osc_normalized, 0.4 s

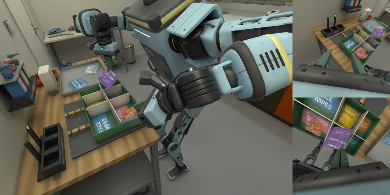R 327 -46 1022, 2 1 -100, 71 -71 1, 2. L 358 364 1046, 55 -61 -57, -73 -68 2, 60. Base. Camera 440 701 1352, -29 -75 -59, -90 42 -9

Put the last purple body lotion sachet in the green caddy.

[-0.036, 0.054, -0.006, -0.014, 0.029, 0.085, 1.00, 0.000, 0.000, 0.000, 0.000, 0.000, 0.000, -0.09, 0.000, 0.000, 0.000]
